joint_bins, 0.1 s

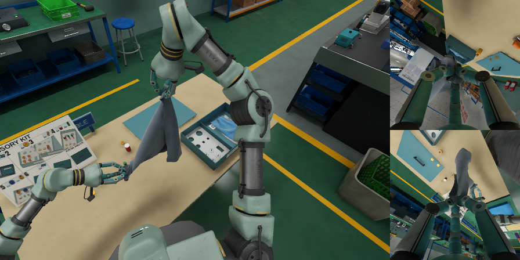R joints 127 21 -79 62 -128 146 38, 522 -122 641, 20 16 -97, -70 71 -3, 0, tips 0 -5 148, 8 5 149, -5 4 149. L joints 50 49 -48 110 -96 66 102, 487 93 278, 14 -85 -50, 30 52 -80, 1, tips 0 8 146, 8 -6 146, -7 -4 146. Torso joints 455. Base. Camera 14 -30 1062, 59 -25 -77, -33 -94 5

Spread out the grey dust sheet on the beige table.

132 127 122 124 134 126 135 16 128 128 128 128 128 128 128 128 128 127 124 127 125 129 126 121 63 128 128 128 128 128 128 128 128 128 127 128 128 128
